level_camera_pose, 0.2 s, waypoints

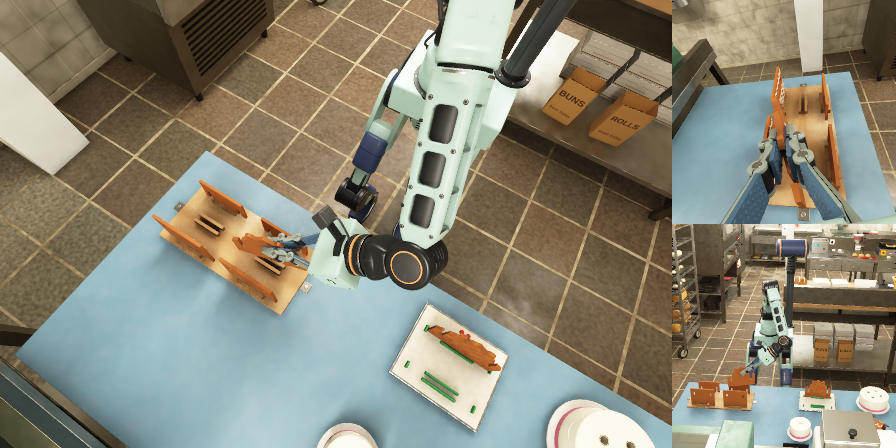R -82 613 209, -76 59 25, 31 -1 95, 6. Base. Camera 819, 5 92 39, 100 -5 0
R480653302424559525531499595006 B500500500

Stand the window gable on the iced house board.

R483647299422561514515497599000
